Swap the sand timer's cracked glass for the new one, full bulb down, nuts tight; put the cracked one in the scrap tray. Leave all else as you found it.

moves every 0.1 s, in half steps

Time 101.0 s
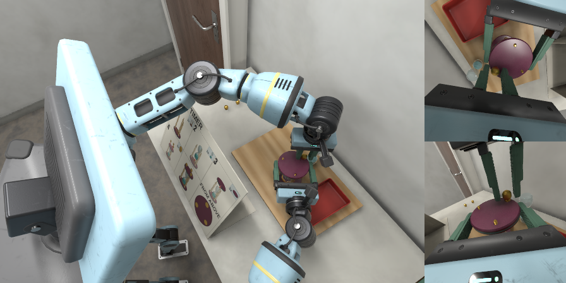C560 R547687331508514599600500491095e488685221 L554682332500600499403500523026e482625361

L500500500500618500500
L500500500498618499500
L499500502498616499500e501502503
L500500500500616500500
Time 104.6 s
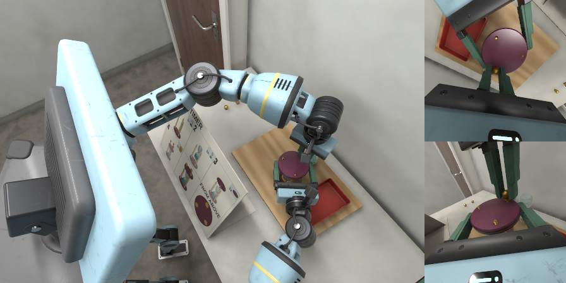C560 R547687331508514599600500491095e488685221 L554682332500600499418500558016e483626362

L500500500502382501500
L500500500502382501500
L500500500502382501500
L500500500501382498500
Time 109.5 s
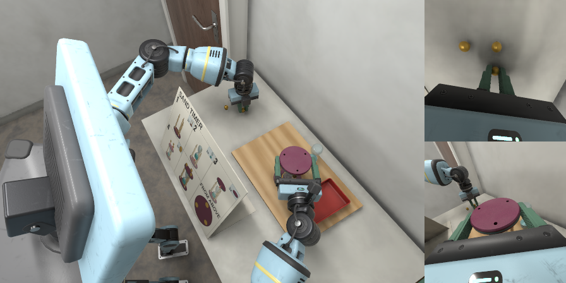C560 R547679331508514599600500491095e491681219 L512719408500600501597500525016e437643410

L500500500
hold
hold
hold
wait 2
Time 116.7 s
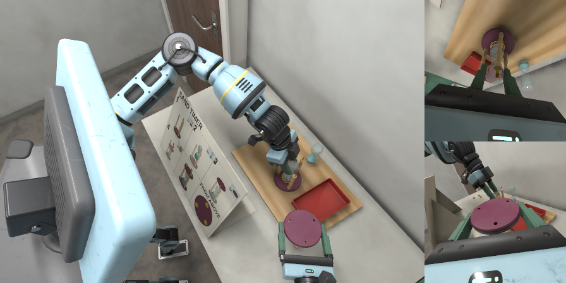C560 R542676281508514599600500492095e482686176 L546692329536591478551500586035e467619384

L500464500
L500442500
L500420500
L500408500
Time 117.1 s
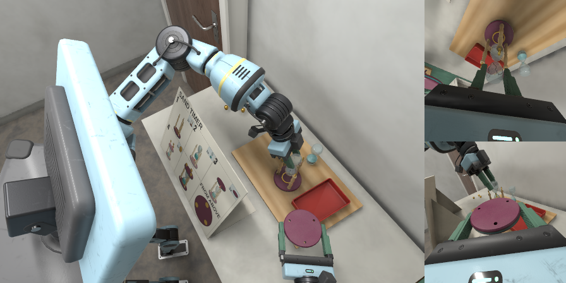C560 R542676281508514599600500492095e482686176 L546678329536591478551500586035e465615385

L503404499e487460491
L510408494502494501500
L519422485502488501500
L541458469500484500500
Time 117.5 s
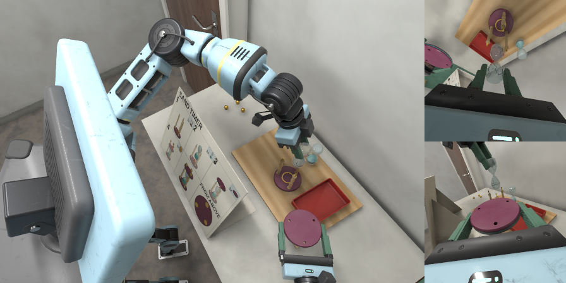C560 R542676281508514599600500492095e482686176 L549659326537591481546500589035e464607381

L562492455500480500500
L570528448502480501500
L572546447500478500500
L567560454501478498500
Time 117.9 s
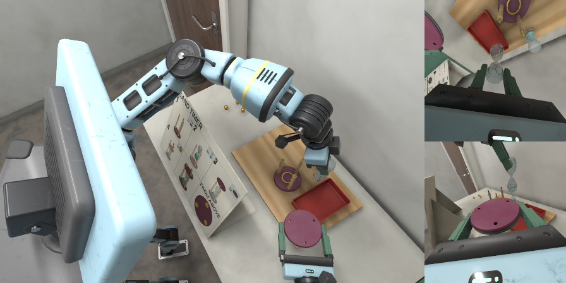C560 R542677281508514599600500491095e482686176 L564666315538591487531501595035e476609365

L561570457501478498500
L548572464499480497500
L536568474499482497500
L521552486499488497500
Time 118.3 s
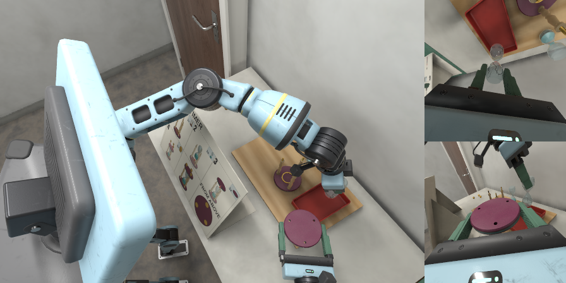C560 R542677281508514599600500491095e482686176 L574681308540591492517501599035e484619350

L509534496501494498500
L504516502501496498500
L500504500
hold
hold
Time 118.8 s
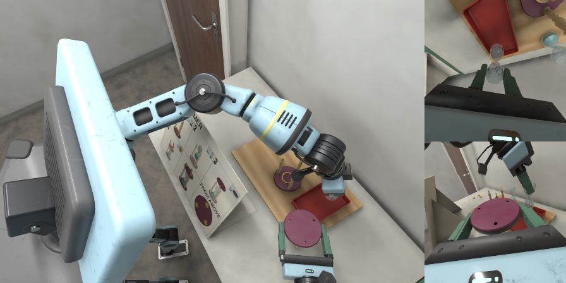C560 R542676281508514599600500491095e482686176 L574684308542591494515500599035e485621349

L499512502
L498524504e499504502
L498536504e503508499
L499542502
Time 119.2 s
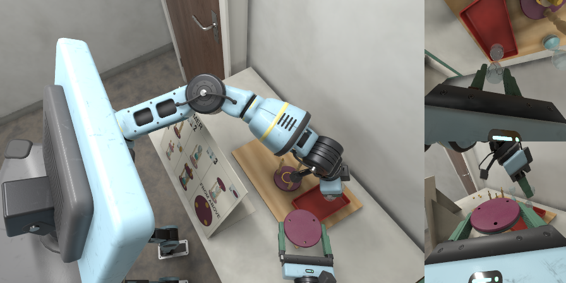C560 R542676281508514599600500491095e482686176 L574688309542591494515500599035e486622349

L500538500
L500524500
L500512500
hold
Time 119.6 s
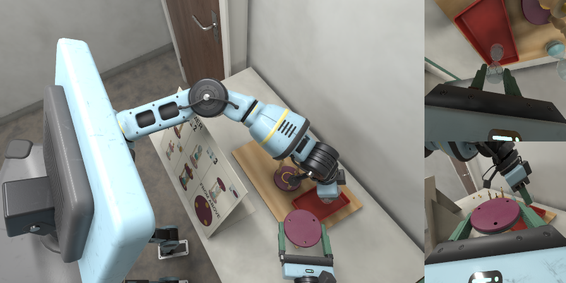C560 R542676281508514599600500492095e482686176 L574694309541591494515500599035e486625349

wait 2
L500502500
L500506500
L498508499
L498508499
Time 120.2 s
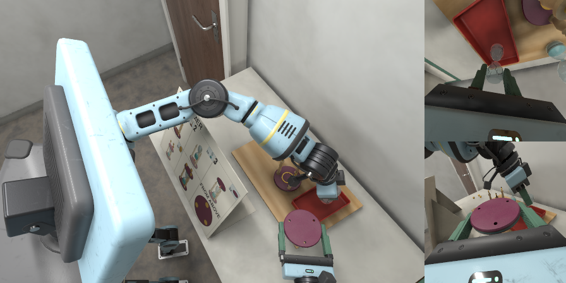C560 R542676281508514599600500491095e482686176 L574695308542591494515500599035e486625348

L500508500
L500508500
L500500500
hold
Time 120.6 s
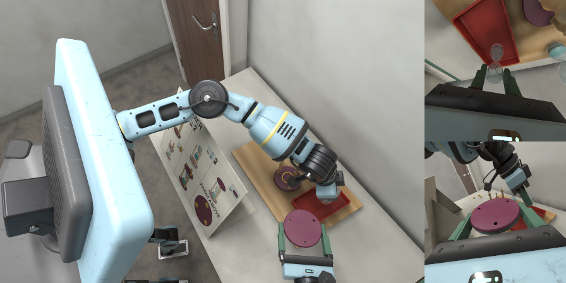C560 R542676281508514599600500491095e482686176 L574696308542591494515500599035e486626348

hold
hold
hold
hold
L500500500500500500518
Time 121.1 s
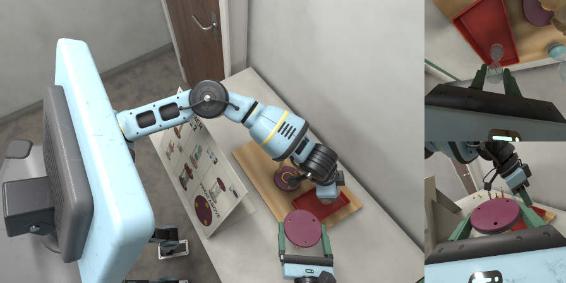C560 R542676281508514599600500491095e482686176 L574696308542591494515500599035e486626348

hold
hold
hold
L500496500
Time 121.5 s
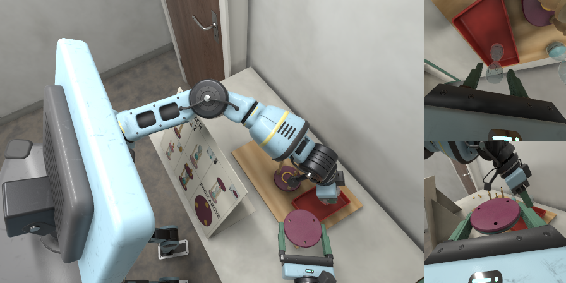C560 R542676281508514599600500491095e482686176 L574696308542591494515500599053e486626348

L500488500
L500474500
L500454500
L500442509500506500500
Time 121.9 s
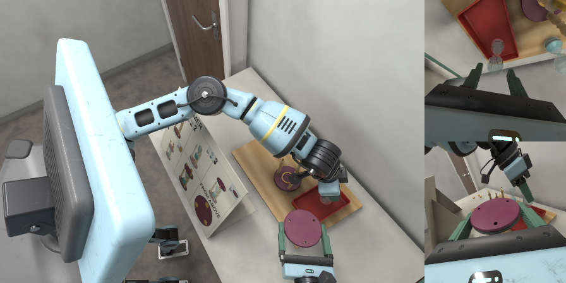C560 R542676281508514599600500492095e482686176 L574688308542591493516500599053e486623349

L497448532500514500500
L493462557500522500500
L489480578499528502500
L488492588499532502500
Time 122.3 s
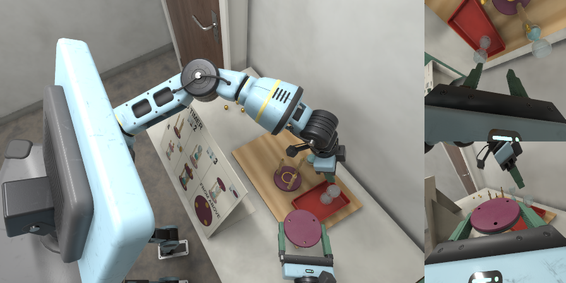C560 R542676281508514599600500491095e482686176 L572681322539591486533500594053e482620360

L488504593500532500500
L490510589500530500500
L491514579498528499500
L491516565498524499500
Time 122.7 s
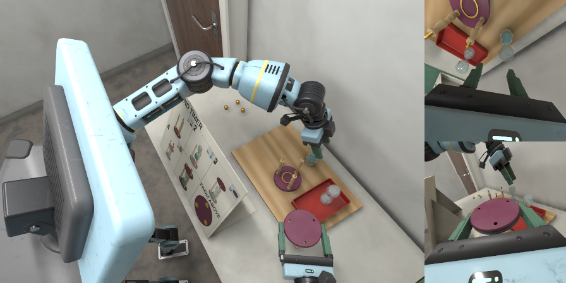C560 R542676281508514599600500491095e482686176 L570684341536591477553500585053e477626374

L494516542498516499500
L498514521500508500500
L499508506
L499502502
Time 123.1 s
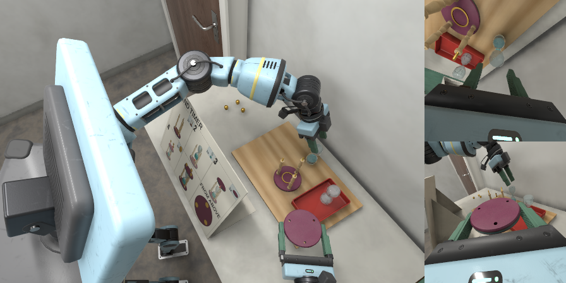C560 R542676281508514599600500491095e482686176 L569686345535590475558500582053e476629377

hold
L500500500
L500504500
L500512500501502498500
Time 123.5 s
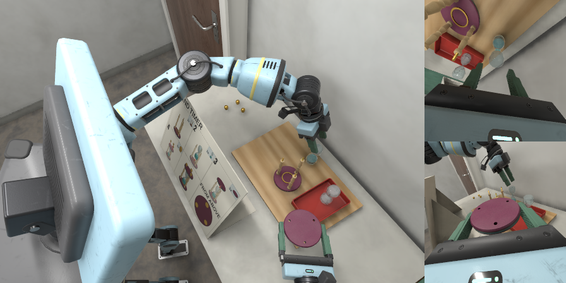C560 R542676281508514599600500491095e482686176 L569686345535590475558500582053e476629377

L502524501
L502538501
L502546501e504516497
L500538500
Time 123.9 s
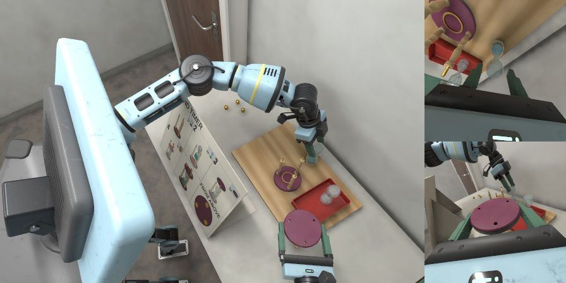C560 R542676281508514599600500491095e482686176 L570695346535590475558500581053e476633377

L500522500
L498512499
hold
hold
L499500502500500500480
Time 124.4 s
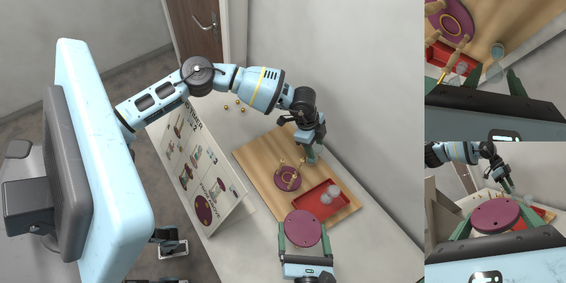C560 R542676281508514599600500491095e482686176 L569697345535590475558499581053e476634377

hold
hold
hold
L501500498500500500496
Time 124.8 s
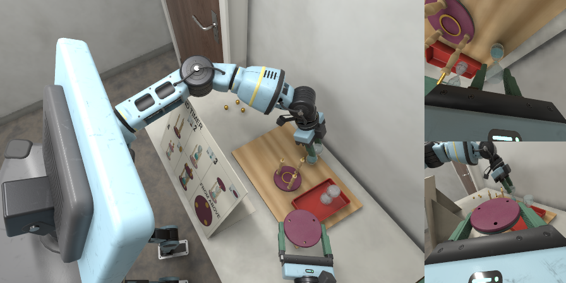C560 R542676281508514599600500492095e482686176 L569697346535590475558499581036e476634377

hold
hold
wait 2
L500494500
L500488500
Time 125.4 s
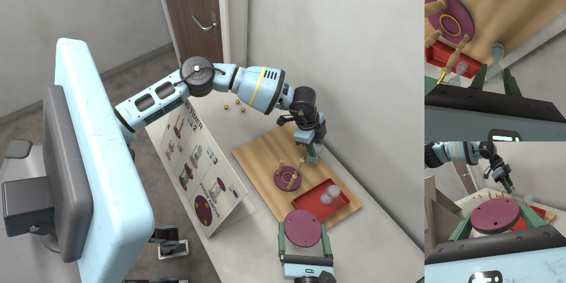C560 R542676281508514599600500492095e482686176 L569697345535590475558499581035e476634377

L500478500
L500468500
L498446499500498500500
L496426498
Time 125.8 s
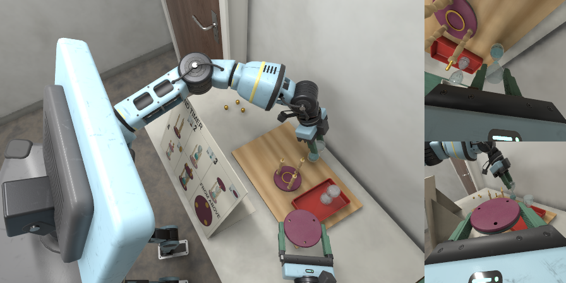C560 R542677281508514599600500492095e482686176 L569689345535590476558500582035e476630377

L493412496500496500500
L487404491
L475406483500496500500e483444502
L465410475501494503500
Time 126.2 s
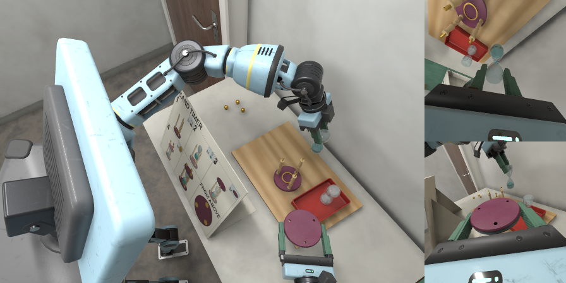C560 R542677281508514599600500492095e482686176 L566669343536590476555500583035e472619378

L450426465501494503500
L436444453500496500500
L431474451500496500500
L436500453500496500500
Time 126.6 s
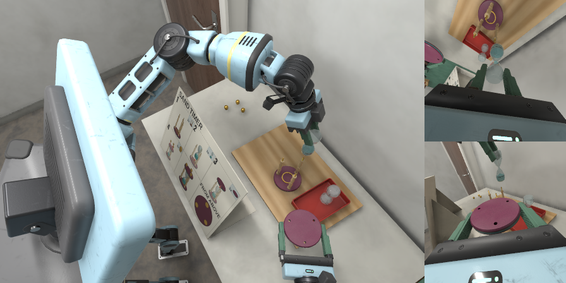C560 R542676281508514599600500492095e482686176 L553657334537590478552499585035e465610382

L453516464
L473520479
L487516491
Le497496501
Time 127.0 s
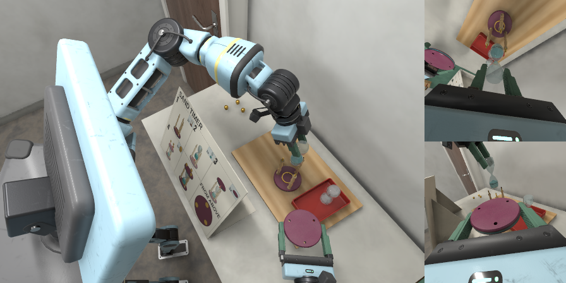C560 R542677281508514599600500492095e482686176 L546660328537591479551499586035e462609384

hold
hold
hold
hold
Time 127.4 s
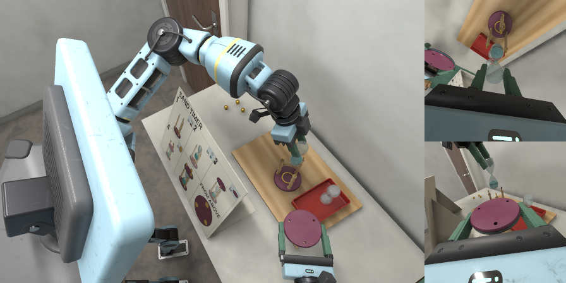C560 R542677281508514599600500491095e482686176 L546660328537591479551500586035e462608384

L500508500500498500500
L498520499
L498540499500498500500
L500556500
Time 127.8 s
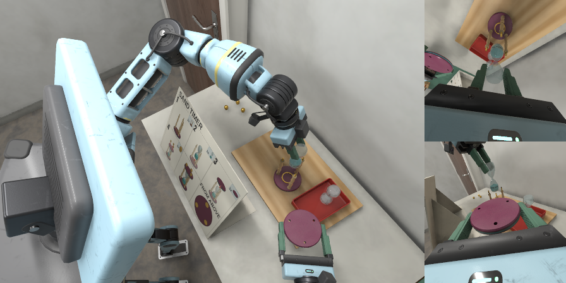C560 R542676281508514599600500491095e482686176 L546665328537591479550500587035e463610384

L499564502
L500566500
L500566500e508520502
L498566499e510518498
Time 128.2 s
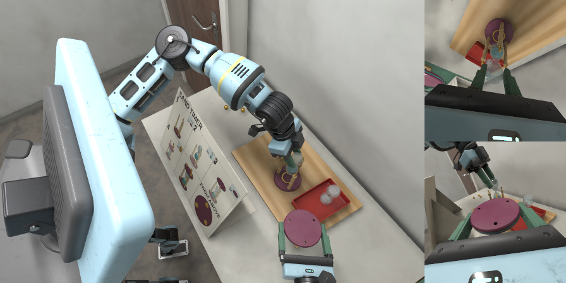C560 R542676281508514599600500491095e482686176 L546680328537591479550500587035e465615385

L498556499e509520500
L500544500e507516499
L500532500
L500522500
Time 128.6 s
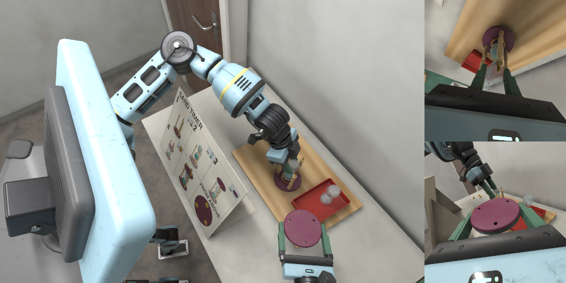C560 R542677281508514599600500492095e482686176 L546691328537591479550500587035e467619385

L500508500
hold
hold
hold
L500502500
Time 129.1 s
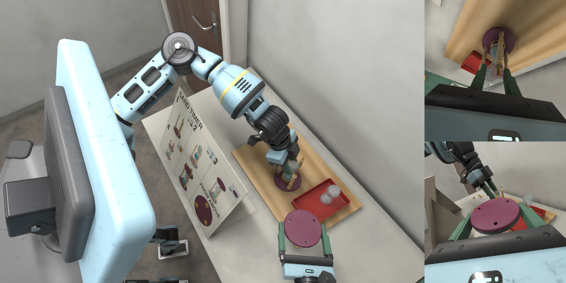C560 R542676281508514599600500491095e482686176 L546692328537591479550500587035e467619385

L500506500
L500508500
L500508500
L500508500
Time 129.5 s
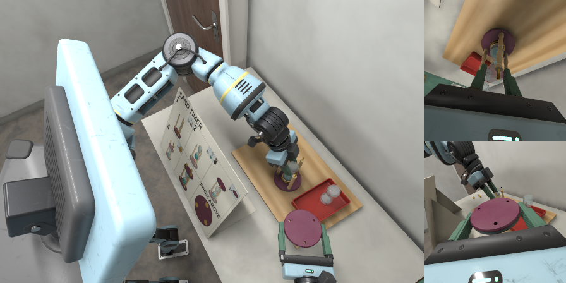C560 R542676281508514599600500491095e482686176 L546694328537591479550499587035e467620385

L500508500
L500508500
L500500500
hold
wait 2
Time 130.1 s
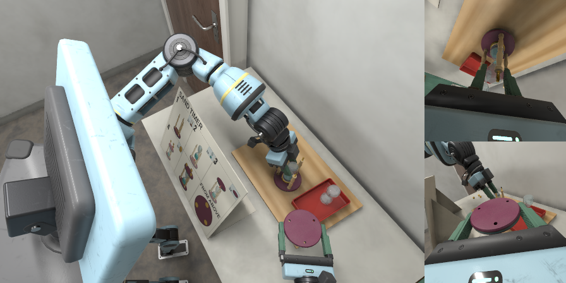C560 R542676281508514599600500492095e482686176 L546694328537591479550499587035e467620385

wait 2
L500500500500500500514
R501492507
R501486516 L500498500
R503484538 L500486500
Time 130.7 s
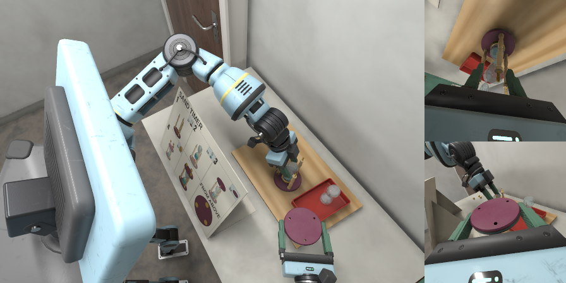C560 R542675282508514599600500492095e483685177 L546694328537591479550499587049e467620385

R505488559 L500470500
R506490580 L499446502
R508496590 L498430508502504501500
R508502594 L488434532507510504497
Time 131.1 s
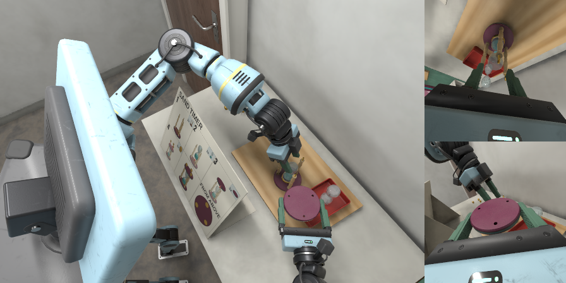C560 R544673299508514599600500492095e488683189 L546683329537591479551499586049e465617386

R508508592 L474452559511516506500
R506510593 L464476583512522508500
R506514593 L458498598513524509496e456506542
R507518582 L458514602515524510500
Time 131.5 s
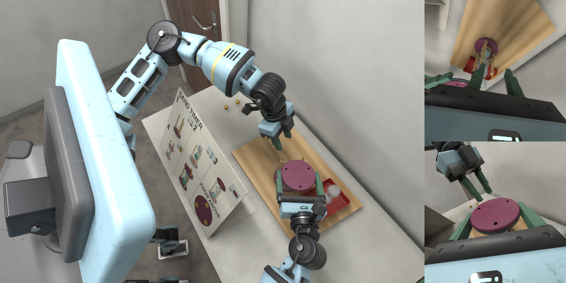C560 R545675319508514599600500492095e492681207 L538677346529594483563495577042e456616394

R505520568 L456520601516524508500
R504518545 L457526600513524509500
R502512526 L458530598513524509496
R502506510 L458536598512524511500e463538533
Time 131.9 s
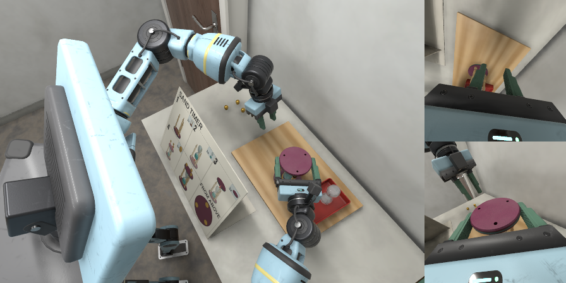C560 R546679330508514599600500492095e491680218 L530682365521597487575492565039e446622402

R501502503 L459538596511526510500e465538529
L460542594511526510500e468526522
L460546594511524510496
L462550591511524510500
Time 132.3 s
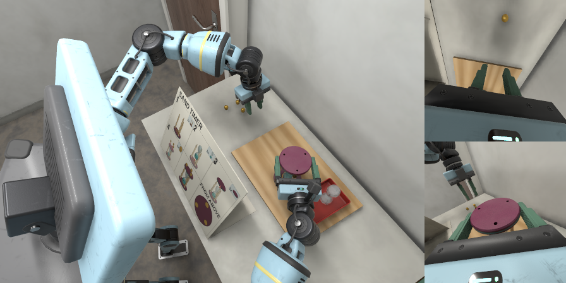C560 R546679331508514599600500491095e491680219 L520692389511599493588494547034e439629408

L462556586510524512500
L467560577510524512500
L475560561506522510497
L485548537505516507500
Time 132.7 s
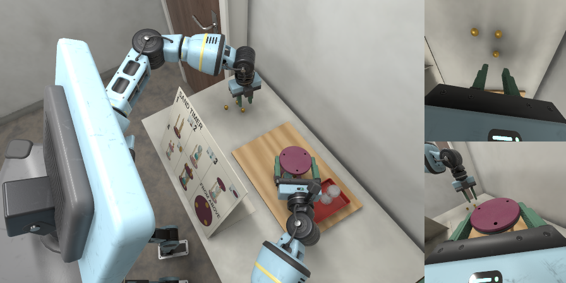C560 R546679331508514599600500491095e491680219 L513705406502600498595499530031e436634410

L491534518504508505500
L497516505502504501500
hold
hold
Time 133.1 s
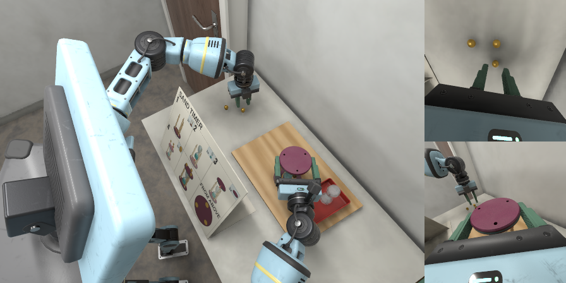C560 R546679331508514599600500491095e491680219 L512709408500600500597500526031e437635410

hold
R500504500
R501508498
R501510498
R500510500
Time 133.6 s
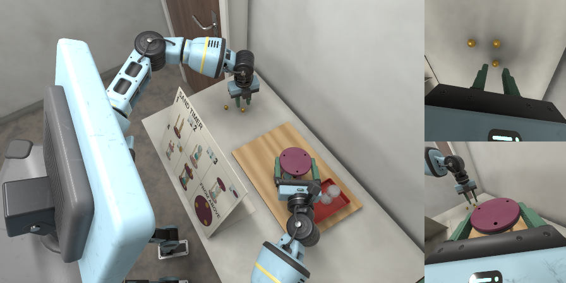C560 R547681330508514599600500491095e490681219 L512709408500600500597500526031e437635410

R499510502
R500510500
R500510500
R500510500
